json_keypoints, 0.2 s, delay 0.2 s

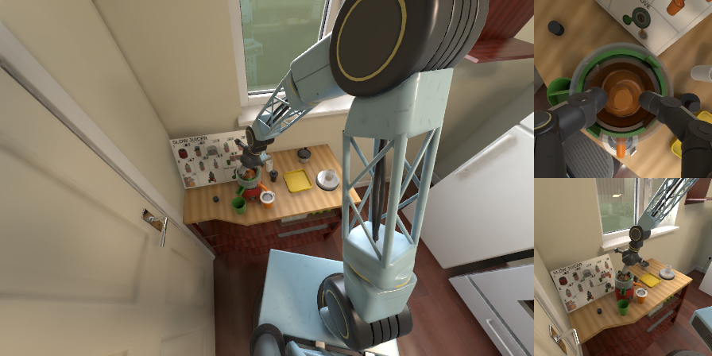R 550 402 237, 17 27 -95, 87 -50 1, 34, tips 0 -30 176, 30 125 157, 0 28 178, -30 125 157. Camera 13 216 920, 59 10 -80, 17 -99 0
{"arm": {"points": [529.0, 369.1, 350.2, 526.1, 415.4, 236.3, 573.2, 388.2, 237.0], "thumb": [0.0, -29.6, 176.0], "index": [30.3, 124.9, 156.7], "middle": [0.0, 28.0, 177.8], "ring": [-30.3, 125.0, 156.6]}}

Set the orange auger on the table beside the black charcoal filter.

{"arm": {"points": [528.7, 369.2, 350.3, 531.6, 412.2, 236.5, 567.3, 391.6, 237.1], "thumb": [0.0, -21.9, 176.0], "index": [30.3, 125.2, 157.1], "middle": [0.0, 21.8, 177.7], "ring": [-30.3, 124.1, 156.6]}}
